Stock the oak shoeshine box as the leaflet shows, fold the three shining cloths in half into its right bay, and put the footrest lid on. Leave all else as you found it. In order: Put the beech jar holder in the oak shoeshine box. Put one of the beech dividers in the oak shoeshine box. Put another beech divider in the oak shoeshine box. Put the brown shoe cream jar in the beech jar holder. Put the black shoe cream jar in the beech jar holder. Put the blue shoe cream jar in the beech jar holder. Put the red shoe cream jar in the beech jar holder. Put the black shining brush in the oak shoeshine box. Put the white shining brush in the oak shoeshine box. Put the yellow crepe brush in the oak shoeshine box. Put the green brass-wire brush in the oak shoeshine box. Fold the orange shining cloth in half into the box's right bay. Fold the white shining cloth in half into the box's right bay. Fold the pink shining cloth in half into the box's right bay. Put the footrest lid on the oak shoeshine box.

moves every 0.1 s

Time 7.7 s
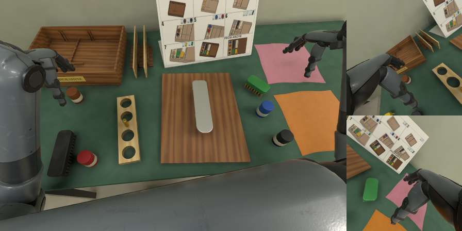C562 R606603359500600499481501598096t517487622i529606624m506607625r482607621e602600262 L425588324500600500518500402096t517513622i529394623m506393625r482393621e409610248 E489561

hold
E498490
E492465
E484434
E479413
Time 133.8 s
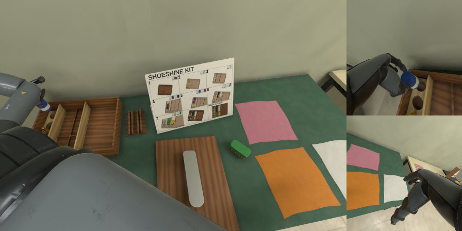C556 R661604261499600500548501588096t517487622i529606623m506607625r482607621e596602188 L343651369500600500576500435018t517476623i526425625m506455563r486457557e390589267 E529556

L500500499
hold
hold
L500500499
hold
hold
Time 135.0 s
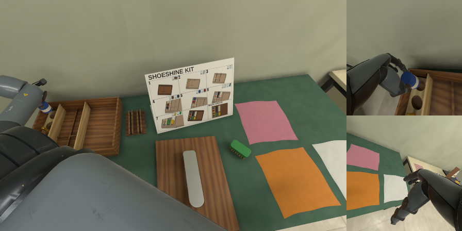C556 R661604261499600500548501588096t517487622i529606623m506607625r482607621e596602188 L343654369500600500576500435018t517476623i526425625m506455563r486457557e391590268 E529556

L500511501
L500512500
L500511500
L500511500
L500511500
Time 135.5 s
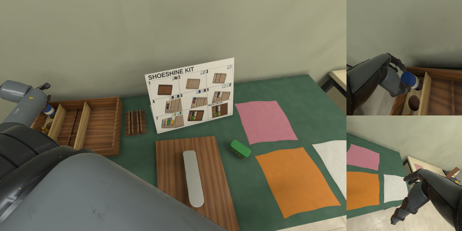C556 R661604261499600500548501588096t517487622i529606623m506607625r482607621e596602188 L343660369500600500576500435018t517476623i526425625m506455563r486457557e393592270 E529556

L500510500
L500509500e501501502
L500507499e500500501
L500504500
L500502500
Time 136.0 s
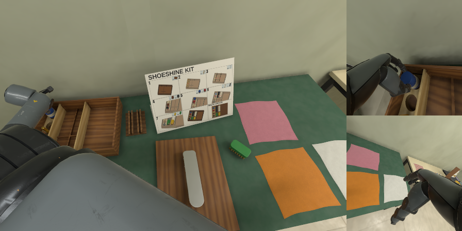C556 R661604261499600500548501588096t517487622i529606623m506607625r482607621e596602188 L343664369500600500576500435018t517476623i526425625m506455563r486457557e394593271 E529556

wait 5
L501499500
hold
L500499500
hold
hold
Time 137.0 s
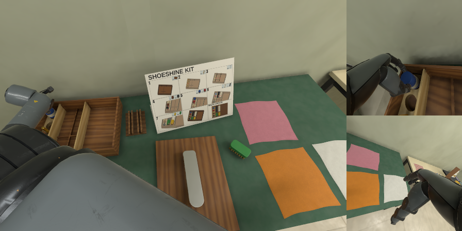C556 R661604261499600500548501588096t517487622i529606623m506607625r482607621e596602188 L343664369500600500576500435018t517476623i526425625m506455563r486457557e394593272 E529556

L500501500
L500502500
L500503500
L500504500
L500505500
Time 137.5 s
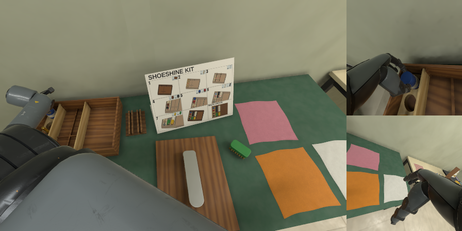C556 R661604261499600500548501588096t517487622i529606623m506607625r482607621e596602188 L343666369500600500576500435018t517476623i526425625m506455563r486457557e394594272 E529556

L500505500
L500504500
L500504500
L500504500
L500503500
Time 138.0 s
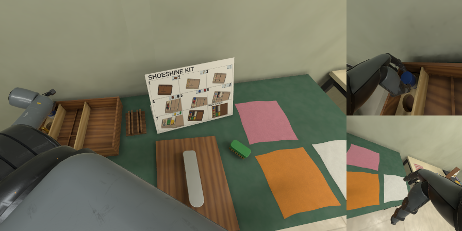C556 R661604261499600500548501588096t517487622i529606623m506607625r482607621e596602188 L343669370500600500576500435018t517476623i526425625m506455563r486457557e395595273 E529556

hold
L500500500
hold
hold
L501501500
L501503500t504487497i499513497
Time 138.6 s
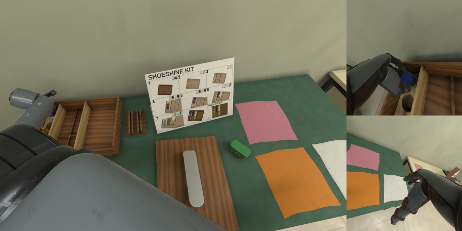C556 R661604261499600500548501588096t517487622i529606623m506607625r482607621e596602188 L343669370500600500576500435019t517476623i526425625m506455563r486457557e396595274 E529556

Lt501495499i499505499
Lt500501500i500499500
Lt499501500i500499500
Lt500502500i500498500
Lt500502500i500498500
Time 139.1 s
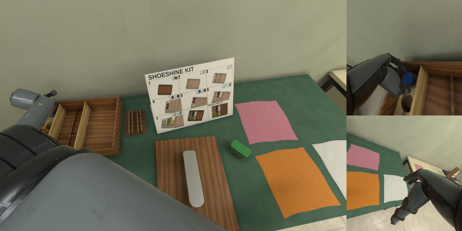C556 R661604261499600500548501588096t517487622i529606623m506607625r482607621e596602188 L343670370500600500576500435022t517478623i526423625m506455563r486457557e396595274 E529556

hold
Lt500504500i500500501m500501503r500501502
Lt500505500i500501500m500501507r500501505
Li500502500m500502507r500501505
Lm500500506r500501506
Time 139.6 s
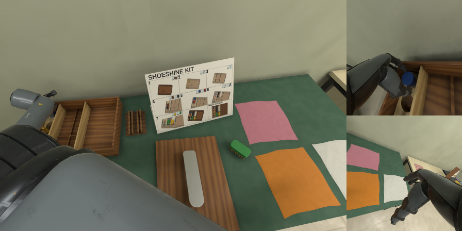C556 R661604261499600500548501588096t517487622i529606623m506607625r482607621e596602188 L343670370500600500576500435026t517483623i526423625m506457570r487459561e396595274 E529556

Lm500499505r500501505
Lm500499503
L500499500
L500492500
L500483499t500503500i500498500
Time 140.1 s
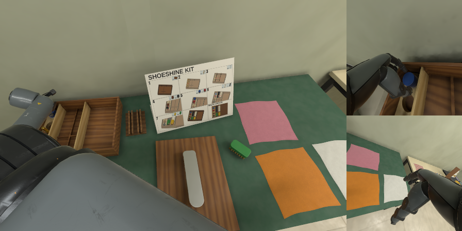C556 R661604261499600500548501588096t517487622i529606623m506607625r482607621e596602188 L343668370500600500576500435027t516484623i526423625m506456574r487460566e396595273 E529556

L501475499500501500500t500509500i501492500m500500501r500500501
L503470497500504500500t500512500i501489500
L512467491500509500500i501491500
L522467484499513500500e485480465
L527472480499514500500e488480463
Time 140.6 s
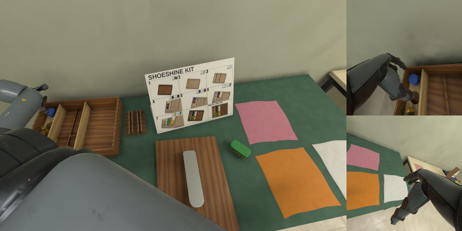C556 R661604261499600500548501588096t517487622i529606623m506607625r482607621e596602188 L349651365499600500566501425045t516496623i527412625m506456575r487460566e390588262 E529556

L529479480500515500500e491482467
L528486481500515499500e494484470
L527489483499515499500
L526490484499516499500
L526491484499516500500e501491477
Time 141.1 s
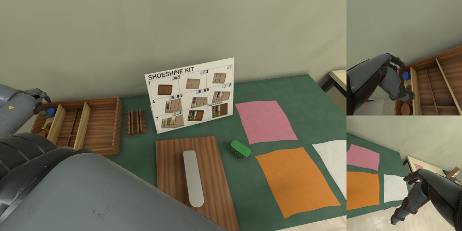C556 R661604261499600500548501588096t517487622i529606623m506607625r482607621e596602188 L364644355499600500543500409045t516496623i527412625m506456575r487460566e386579246 E529556

L527491483500515500500e507502478
L527492483500515499500e511509478
L526493484499515499500e512511481
L526493485499515500500e513512483
L527493486500515500500e515512484
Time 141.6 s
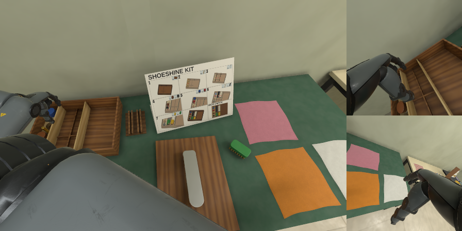C556 R661604261499600500548501588096t517487622i529606623m506607625r482607621e596602188 L378639347499600500516500401045t516496623i527412625m506456575r487460566e392583235 E529556

L527495486500515499500e516513486
L527495486499515499500e516515489
L527496486499515500500e517516490
L528496487500515500500e515512491
L528497488499515500500e509504491
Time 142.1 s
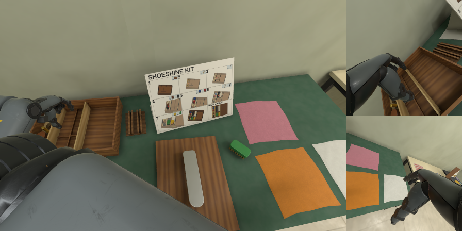C556 R661604261499600500548501588096t517487622i529606623m506607625r482607621e596602188 L393637339500600501488501401045t516496623i527412625m506456575r487460566e401590228 E529556

L528498488499515500500e510505493
L528498488499515499500e509505493
L527499490500514499500e504500494
L524499491499513500500e500496495
L519500493499510500500e502499497
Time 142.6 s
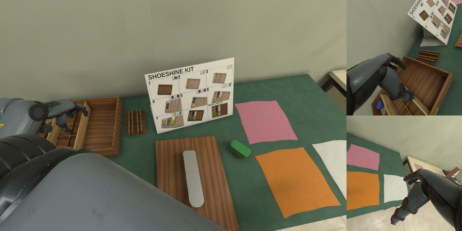C556 R661604261499600500548501588096t517487622i529606623m506607625r482607621e596602188 L407636334499600500463500407045t516496623i527412625m506456575r487460566e404591224 E529556

L513500496500507499500e504504499
L507500498e503504500
Le501501500
hold
hold
hold
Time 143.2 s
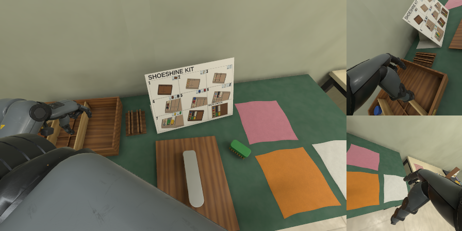C556 R661604261499600500548501588096t517487622i529606623m506607625r482607621e596602188 L410636333500600500459501409045t516496623i527412625m506456575r487460566e405592223 E529556

hold
Rm500499500
Rm500485500r501492501
Rm500453486r503463497
Ri500499500m500445466r505438472
Rm500457454r504446451
Rm500481464r502472455
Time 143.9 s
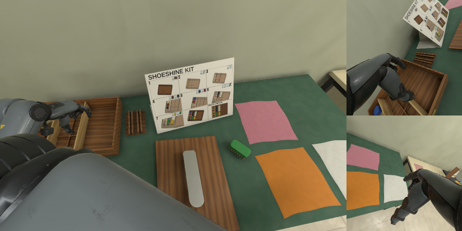C556 R661604261499600500548501588073t517487622i529605624m506549593r487546595e596602188 L410636333500600500459501409045t516496623i527412625m506456575r487460566e405592224 E529556

Rr500494475
Rr500499492
Rr500500494
R499500501
R497503504499499499500
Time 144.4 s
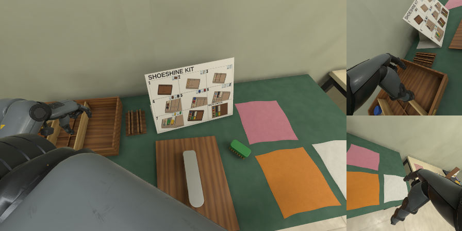C556 R661604261499600500548501588071t517487622i529605624m506543575r487540567e596602188 L410636333500600500459501409045t516496623i527412625m506456575r487460566e405592224 E529556

R493507509498497498500
R487512516497495497500e499500498
R479517522495492497500e499499496
R472522527494490496500e498499496
R465528530495488495500e497501496
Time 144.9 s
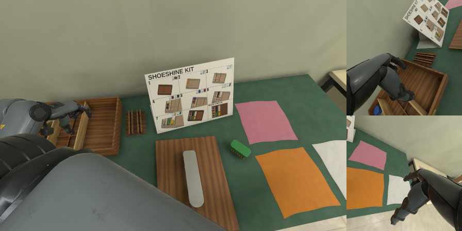C556 R652612270505600493538505592070t517487622i529605624m506543575r487540567e596602187 L410636333500600500459501409045t516496623i527412625m506456575r487460566e405592223 E529556

R456533532495486495500e496502495
R446537531495483495500e495501494
R436539529496481496500e494501493
R427540524497480498500e494501492
R421540518498480500500e494501491
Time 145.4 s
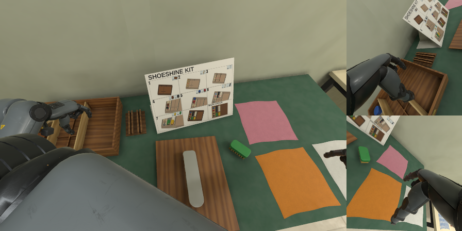C556 R622631286517598488508511599070t517487622i529605624m506543575r487540567e593602184 L410636333500600500459500409045t516496623i527412625m506456575r487460566e405592223 E529556

R416538511500479502500e493500490
R413534503501479504500e493500489
R413528496501480506500e493500489
R416522491502482507500e494499490
R422516487502484508500e494498490
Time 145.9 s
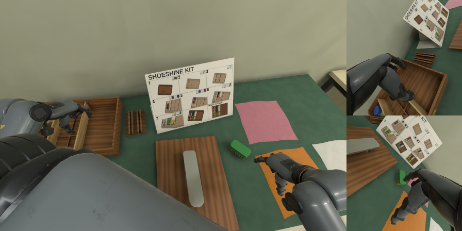C556 R576647287513599495471509595070t517487622i529605624m506543575r487540567e590602179 L410636333500600500459501409045t516496623i527412625m506456575r487460566e406592223 E529556

R430511484502486508500e495498491
R440506484502489508500e496498492
R453502486501491507500e497499494
R467501489501494506500e498499496
R480500493501496504500e500499497
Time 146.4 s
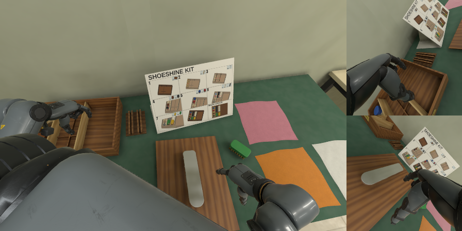C556 R546649280502600500452501588070t517487622i529605624m506543575r487540567e587602175 L410636333500600500459501409045t516496623i527412625m506456575r487460566e406592224 E529556

R491500497e500499499
hold
hold
R501500500
hold
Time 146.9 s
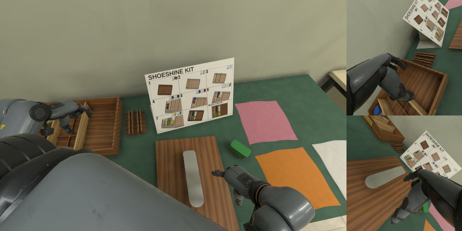C556 R544650279500600500451500587070t517487622i529605624m506543575r487540567e587602175 L410636333500600500459501409045t516496623i527412625m506456575r487460566e406592223 E529556

B494500500
B480500500
B466500500
B460500501
B464500501
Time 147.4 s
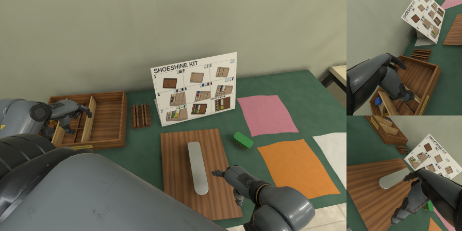C556 R544649279500600500451500587070t517487622i529605624m506543575r487540567e589602178 L410636333501600501459501409045t516496623i527412625m506456575r487460566e407592226 E529556

B477500501
B492500502
B500500505
R503502506499500501500 B502500511
R500500500 B501500518
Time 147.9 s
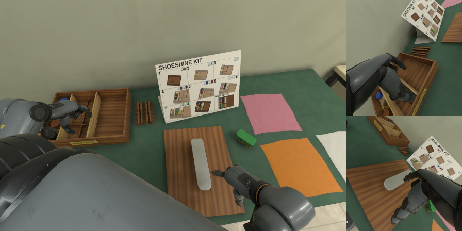C557 R543650278500600500451500587070t517487622i529605624m506543575r487540567e586601172 L409636332500600500459500409045t516496623i527412625m506456575r487460566e404592222 E529556

L497499495500500500500 B500500525
L497499496 B499500531
B500500537
B500500542
B500500546
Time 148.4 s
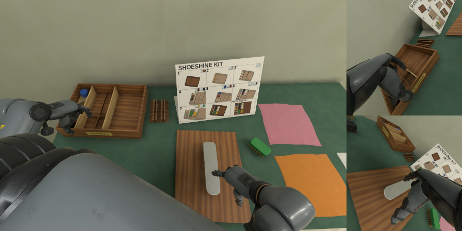C556 R544650279500600500451500587070t517487622i529605624m506543575r487540567e586601173 L409636333500600500459500409045t516496623i527412625m506456575r487460566e405592225 E529556

R499500500 B500500551
L498500498 B500500557
B500500562
B500500566
R501500501 B500500570
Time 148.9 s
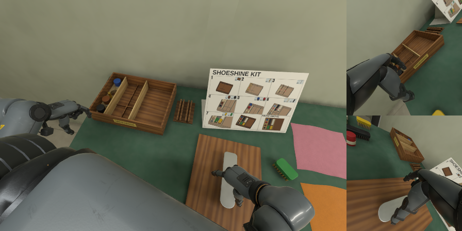C556 R544650279500600500451500587070t517487622i529605624m506543575r487540567e586602173 L409636333500600500459500409045t516496623i527412625m506456575r487460566e405592226 E529556

L500500500 B500500573
B500500577
B500500580
B500500583
B500500584
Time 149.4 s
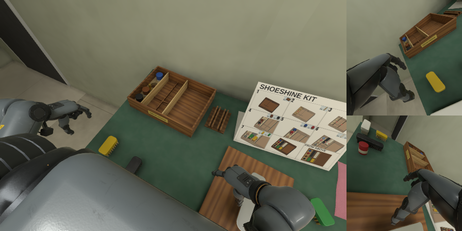C556 R544650279500600500451500587070t517487622i529605624m506543575r487540567e586602172 L409636333500600500459500409045t516496623i527412625m506456575r487460566e406592226 E529556

R500500500 B500500585
B500500587
B500500588
B500500588
B500500588
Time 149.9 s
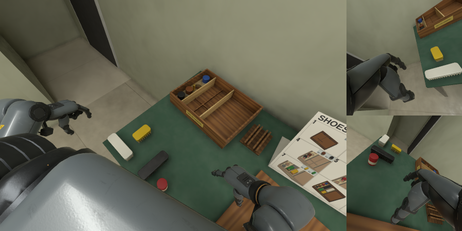C556 R544650279500600500451500587070t517487622i529605624m506543575r487540567e586602172 L409636333500600500459500409045t516496623i527412625m506456575r487460566e406592226 E529556

B500500587
B500500585
R500500500 B500500584
B500500582
B500500580
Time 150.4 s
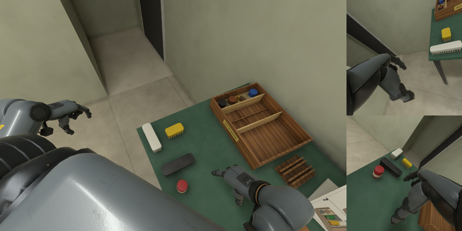C556 R544650279500600500451500587070t517487622i529605624m506543575r487540567e586602172 L409636333500600500459500409045t516496623i527412625m506456575r487460566e405592226 E529556

B500500577
B500500573
B500500569
B500500565
B500500561
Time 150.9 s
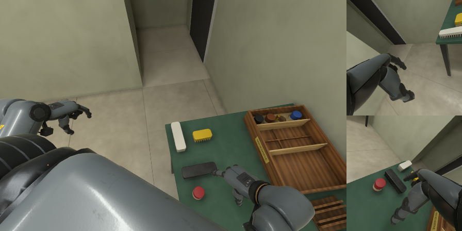C556 R544650279500600500451500587070t517487622i529605624m506543575r487540567e586602173 L409636333500600500459500409045t516496623i527412625m506456575r487460566e405592225 E529556

B500500556
B500500551
B500500546
L501500500 B500500540
B500500534
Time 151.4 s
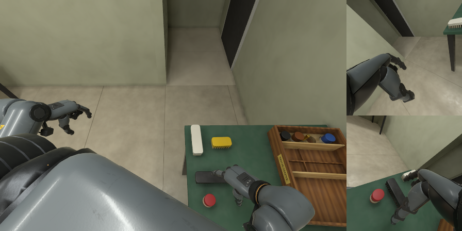C556 R544650279500600500451500587070t517487622i529605624m506543575r487540567e587602174 L409636333500600500459500409045t516496623i527412625m506456575r487460566e406592225 E529556

R501500499 B500500529
B500500523
B500500517
L501499501 B500500510
hold
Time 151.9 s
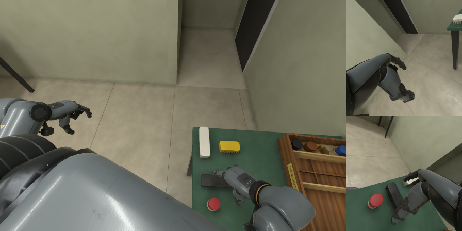C556 R544650279500600500451500587070t517487622i529605624m506543575r487540567e587601175 L410636333500600500459500409045t516496623i527412625m506456575r487460566e405592224 E529556

hold
hold
B500500500 E493501
E471502
E439504
E409506
